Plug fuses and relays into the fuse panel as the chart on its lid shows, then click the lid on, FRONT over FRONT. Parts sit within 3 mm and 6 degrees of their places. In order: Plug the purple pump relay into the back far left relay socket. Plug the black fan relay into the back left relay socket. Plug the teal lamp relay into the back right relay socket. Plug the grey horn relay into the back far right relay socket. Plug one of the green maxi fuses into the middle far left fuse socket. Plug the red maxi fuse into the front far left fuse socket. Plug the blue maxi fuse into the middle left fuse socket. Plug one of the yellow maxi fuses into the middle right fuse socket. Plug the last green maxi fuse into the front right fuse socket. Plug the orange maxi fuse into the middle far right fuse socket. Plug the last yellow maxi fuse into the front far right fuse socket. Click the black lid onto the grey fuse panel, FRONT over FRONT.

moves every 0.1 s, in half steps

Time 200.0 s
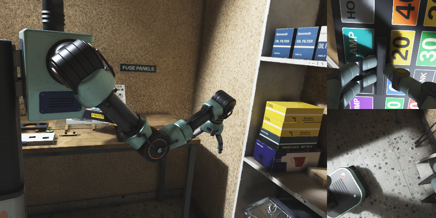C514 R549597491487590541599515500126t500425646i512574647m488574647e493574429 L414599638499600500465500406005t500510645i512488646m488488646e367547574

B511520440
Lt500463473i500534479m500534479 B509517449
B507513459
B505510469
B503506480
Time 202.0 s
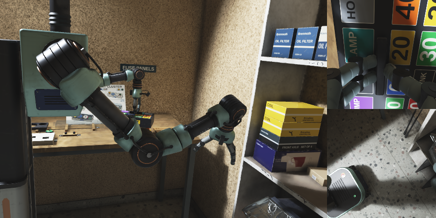C514 R556597472495590543597515481126t500425646i512574647m488574647e489574422 L462599621499600500493500400005t500510645i512488646m488488646e392553585

L515498440498464499500
L514498439500464500500
L514496439500464500500
L510496444500466500500
L506496453498470499500
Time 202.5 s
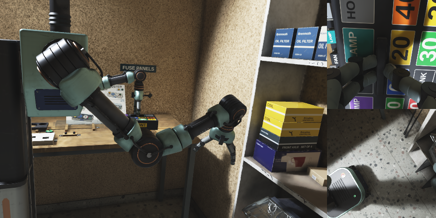C514 R556597472495590543597515481126t500425646i512574647m488574647e489574422 L466599606499600500525500403005t500510645i512488646m488488646e392558583

L501498471498482499500
hold
hold
hold
hold
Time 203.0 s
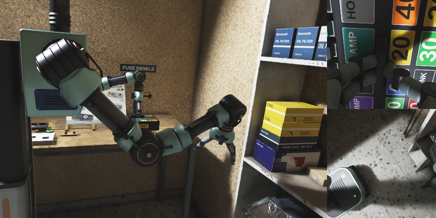C514 R556597472495590543597515481126t500425646i512574647m488574647e489574422 L466600603500600499533499406005t500510645i512488646m488488646e391558582

L493496520
L486498544
L479498568502502501500t500464474m500535479
L475500580
L475506580502502501500
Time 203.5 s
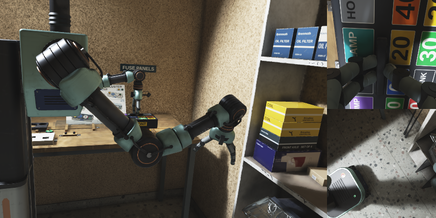C514 R556597472495590543597515481126t500425646i512574647m488574647e489574422 L463600616499600500532500405005t500510645i512488646m488488646e391554585

L480518571501502498500
L487536540501502498500
L494552513
L497560498
L498556496
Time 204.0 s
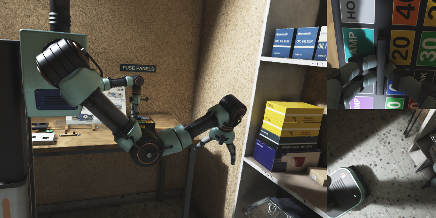C514 R556597472495590543597515481126t500425646i512574647m488574647e489574422 L460611626499600500531500405005t500510645i512488646m488489646e393557583

L498544496
L498530496
L500522497
L498520496
L500518497
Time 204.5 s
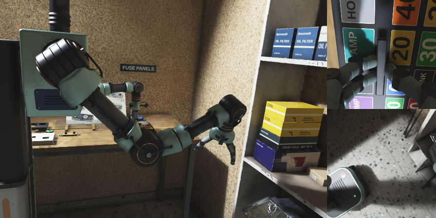C514 R555597472495590543597515481126t500425646i512574647m488574647e489573422 L460620626500600500531500405005t500510645i512488646m488489646e395561580

L500526497
L500528500t500462471i500532481m500533481
L500526500
hold
hold
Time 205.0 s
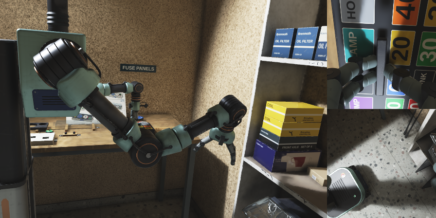C514 R555597471495590544597515481126t500425646i512574647m488574647e489573422 L460620626499600501531501405005t500510644i512488646m488488646e396562580

L500516500t500478488i500518492m500518492
L500508500t500500501i500501500m500501500
L500502500t500501500i500499500m500499500
L501500498t500502500i500497500m500497500
L501498498500500500500t500503500i500497500m500497500
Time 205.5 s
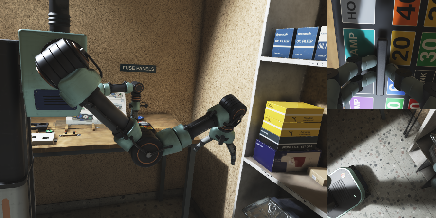C514 R556597472495590543597515481126t500425646i512574647m488574647e489573422 L460620626499600500531500405010t500513645i512486646m488486646e395561580

L501492498t500499500i500501500m500501500
L500470497t500509500i500492500m500492500
L497444498503500500500t500515500i500487500m500487500
L495416497511500495500
L493402495518500488500
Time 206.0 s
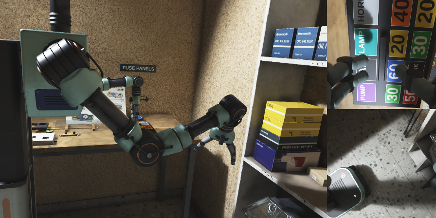C514 R556597472495590543597515481126t500425646i512574647m488574647e489574422 L460608626502600505531504405036t500527645i512474646m488474646e391556584

L495406494518500488500
L497426493516500491500
L499458494
L500484497
hold
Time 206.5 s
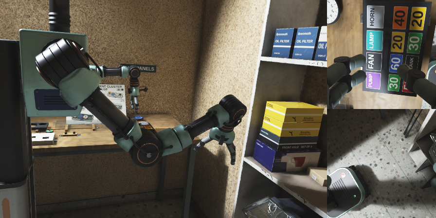C514 R556597472495590543597515481126t500425646i512574647m488574647e489573422 L460595626507599514531511406039t500529645i512472646m488473646e382540589

hold
hold
hold
hold
hold
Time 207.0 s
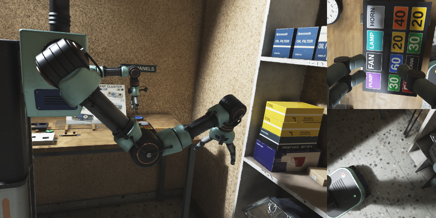C514 R555597472495590543597515481126t500425646i512574647m488574647e489574422 L460595626507599514531511406039t500529645i512472646m488473646e382540589

hold
hold
hold
hold
hold
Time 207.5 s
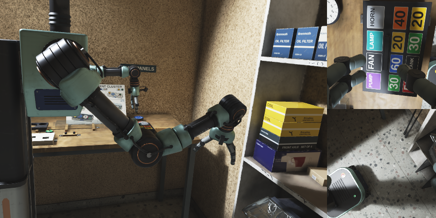C514 R556597472495590543597515481126t500425646i512574647m488574647e489574422 L460595626507599514531511406039t500529645i512472646m488473646e382540589

done
